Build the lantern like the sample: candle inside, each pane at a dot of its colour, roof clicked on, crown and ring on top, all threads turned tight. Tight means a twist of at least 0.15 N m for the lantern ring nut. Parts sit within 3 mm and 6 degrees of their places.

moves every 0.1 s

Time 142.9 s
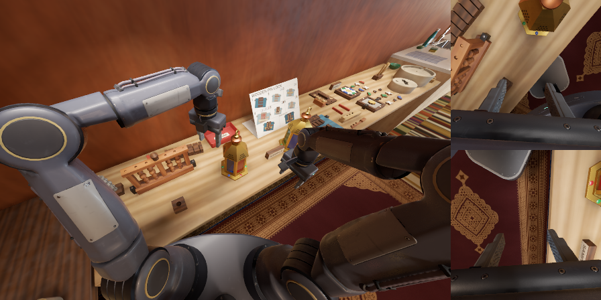C550 R562640325500600500446500584068e565534263 L484605345500600501587500451060e427544291 E500550

hold
hold
hold
hold
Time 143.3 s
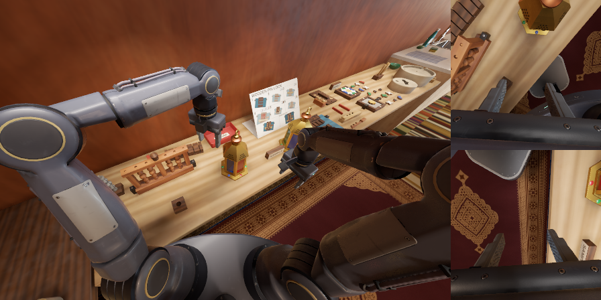C550 R562640325500600500446500584068e565534263 L484605345500600500587500451060e427544291 E500550

hold
hold
hold
hold
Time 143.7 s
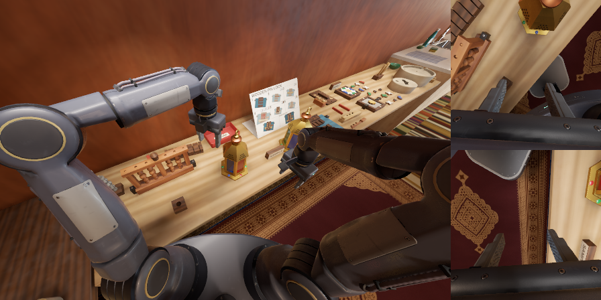C550 R562640325500600500446500584068e565534263 L484605345500600500587500451060e427544291 E500550

hold
hold
hold
hold
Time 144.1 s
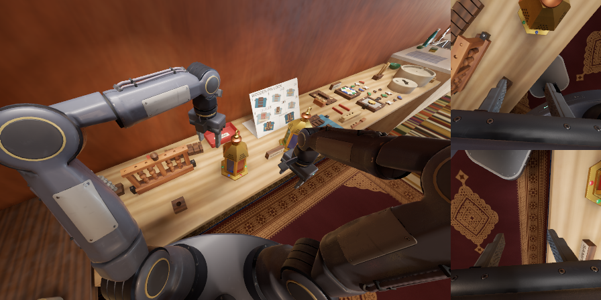C550 R562640325500600500446500584068e565534263 L484605345500600500587500451060e427544291 E500550

done
